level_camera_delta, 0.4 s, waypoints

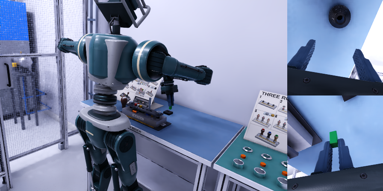R 214 437 1232, 20 95 -23, 79 -1 62, 13. L -227 433 1381, 1 100 0, -63 0 -77, 73. Base. Camera 540, 2 30 95, 100 -8 0

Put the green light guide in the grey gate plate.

R361428479500483500487
